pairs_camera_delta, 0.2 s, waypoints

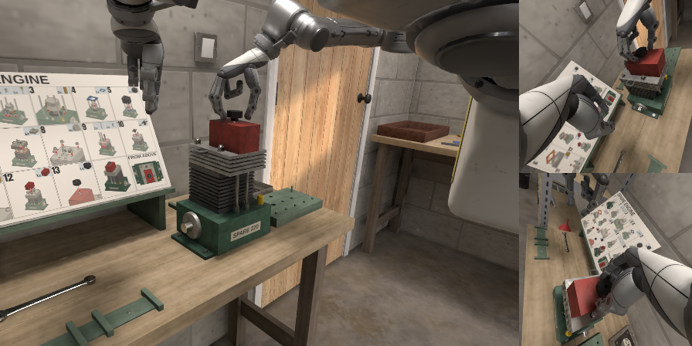R -54 -137 777, -4 95 30, -100 -2 -7, 38, tips 14 24 134, 26 78 136, 7 79 135, -11 45 63. L -190 -122 599, -5 95 30, 20 30 -93, 11, tips 15 -31 134, 17 -70 136, 7 -47 80, -11 -44 71. Base. Camera 422, 6 -95 -29

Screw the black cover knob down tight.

R: position x=-1 y=-2 z=+1 rotation rx=+1.1 ry=-24.5 rz=-6.5 grip=+2 thumb thumb_x=+0 thumb_y=-2 thumb_z=+0 index index_x=-1 index_y=+1 index_z=+0 middle middle_x=+0 middle_y=+0 middle_z=+0 ring ring_x=+0 ring_y=-1 ring_z=+6 | L: position x=+0 y=+0 z=+0 rotation rx=-0.1 ry=+0.0 rz=+0.0 grip=+1 thumb thumb_x=-1 thumb_y=+0 thumb_z=+0 index index_x=+0 index_y=+0 index_z=+0 middle middle_x=+0 middle_y=+0 middle_z=+0 ring ring_x=+0 ring_y=+0 ring_z=+0 | base forward=+0 left=+0 turn_left=+0.0
